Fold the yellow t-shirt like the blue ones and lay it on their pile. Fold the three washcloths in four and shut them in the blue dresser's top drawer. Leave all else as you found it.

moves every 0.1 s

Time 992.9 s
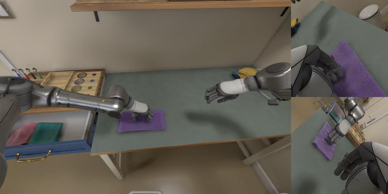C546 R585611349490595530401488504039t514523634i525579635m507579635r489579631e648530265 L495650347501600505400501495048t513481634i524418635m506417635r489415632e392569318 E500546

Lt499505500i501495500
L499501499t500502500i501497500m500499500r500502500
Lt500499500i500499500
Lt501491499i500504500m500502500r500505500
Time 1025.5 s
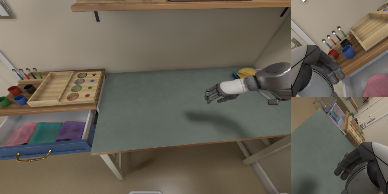C546 R586611349490595530401488504039t514523634i525579635m507579635r489579631e648530266 L311622316491595529517530406035t514475634i525424635m507423635r489423631e354512242 E500546

L505493499504499496500
L503496499502499498500
hold
hold
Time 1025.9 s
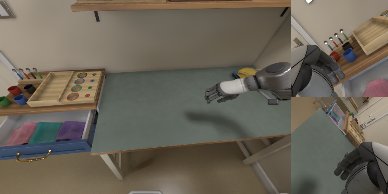C546 R586611349490595530401488504039t514523634i525579635m507579635r489579631e648530266 L312621316494595532518532407035t514475634i525424635m507423635r489423631e355511243 E500546

L501512508499501500500t500499500m500501500r500501500
L502524518498502500500t501496500i500504500m500504500r500505500
L502530521498502500500m500505500
L502530521498502500500t501496500i500504500m500505500r500505500
